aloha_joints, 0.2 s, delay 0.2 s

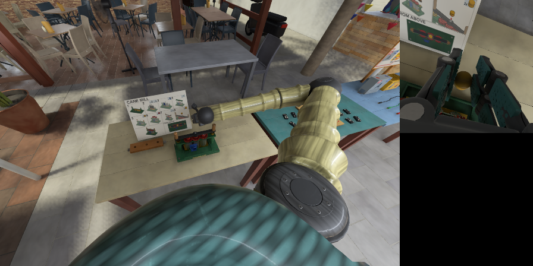R joints 84 74 73 131 28 67 88, 661 -368 206, 67 -15 -73, -22 -98 0, 24. Torso joints 798. Base. Head -33 51. Camera 114 -43 841, 53 -34 -78, -54 -84 0
[1.458, 1.289, 1.282, 2.288, 0.487, 1.163, 1.543, 0.22, 0.798, 0.000, 0.000, 0.000, -0.576, 0.889]

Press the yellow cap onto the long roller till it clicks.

[1.472, 1.292, 1.265, 2.449, 0.462, 1.279, 1.590, 0.00, 0.798, 0.000, 0.000, 0.000, -0.575, 0.889]
